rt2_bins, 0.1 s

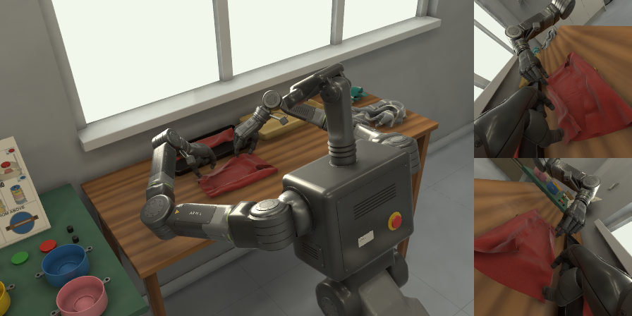R 639 -79 23, 11 15 -98, 4 99 16, 25, tips 15 19 124, 15 75 126, 6 44 74, -10 40 66, -21 39 59. L 624 97 30, 11 -15 -98, -6 99 -16, 26, tips 14 -19 125, 15 -75 125, 6 -44 74, -10 -40 66, -21 -39 59. Base. Camera -550 696 937, 71 -44 -55, -56 -82 -6

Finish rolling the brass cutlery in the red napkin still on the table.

0 128 128 128 128 128 129 188 128 128 128 128 128 128 128 128 128 128 128 128 128 128 128 128 128 127 128 128 128 186 128 128 128 128 128 128 128 128 128 128 128 128 128 128 128 128 128 128
